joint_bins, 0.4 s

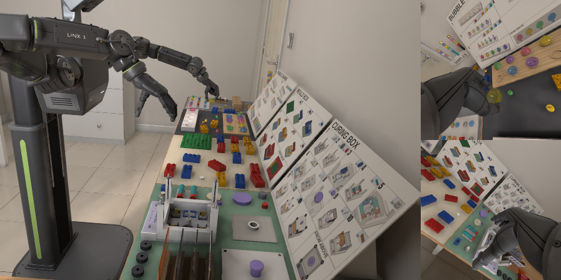R joints 18 116 -5 136 91 -55 49, 397 -312 245, 0 0 -100, 100 0 0, 81, tips 13 -10 103, 18 89 104, 3 90 105, -11 90 102, -24 88 86. L joints 112 76 -125 90 68 -48 47, 551 499 97, 1 1 -100, -93 -37 -1, 19, tips 13 -18 104, 13 -60 105, 5 -37 53, -9 -35 48, -18 -34 43. Torso joints 634. Base. Camera 545 -1159 515, 1 93 -36, 100 2 8

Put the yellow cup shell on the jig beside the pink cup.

127 128 128 128 128 128 128 255 128 128 128 128 128 128 128 128 128 128 128 128 128 128 128 128 173 133 186 96 108 143 10 128 128 128 128 128 128 128 128 128 128 128 128 128 128 128 128 128 128 128
